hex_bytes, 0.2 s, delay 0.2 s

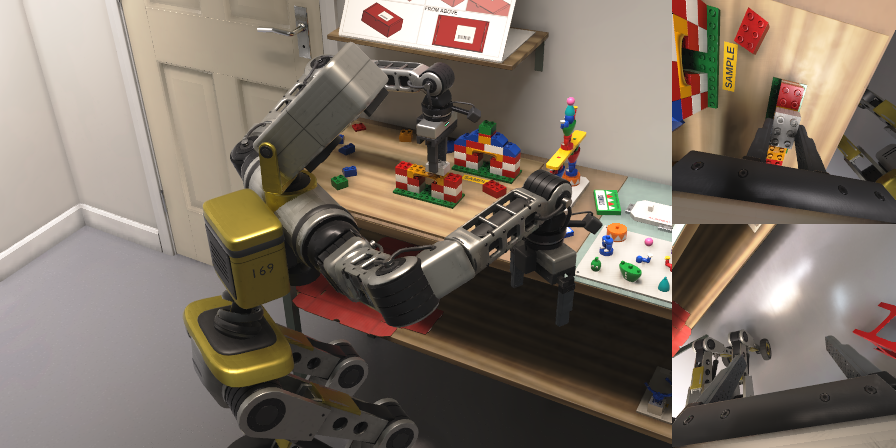R 274 915 1119, 0 100 0, 45 0 -89, 110. L 161 974 1701, 0 100 0, -54 0 -84, 31. Base. Camera 1074, -4 55 83, 100 8 0

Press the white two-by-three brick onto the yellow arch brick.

8008008008008008000007F07FD81D800800800CF5800800800
